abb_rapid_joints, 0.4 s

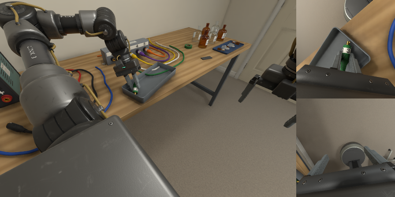R joints 139 -13 -130 79 -45 55 -172, 518 40 952, 0 0 -100, 0 -100 0, 110. L joints 18 108 -14 122 -66 35 167, 336 470 857, 9 -41 -91, -63 68 -37, 24. Torso joints 528. Camera 100 65 1227, 44 57 -70, 79 -62 0
T_ROB_R: MoveAbsJ [138.6,-13.0,-130.0,79.0,-44.5,55.4,-172.1], vmax, fine, tool0;
T_ROB_R: g_MoveTo 110.0;
T_ROB_L: MoveAbsJ [18.3,108.2,-14.3,121.9,-65.5,35.1,166.5], vmax, fine, tool0;
T_ROB_L: g_MoveTo 23.7;
Set_torso [527.6];

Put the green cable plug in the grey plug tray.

T_ROB_L: MoveAbsJ [18.6,107.7,-14.7,122.8,-65.1,33.7,167.0], vmax, fine, tool0;
T_ROB_L: g_MoveTo 0.4;
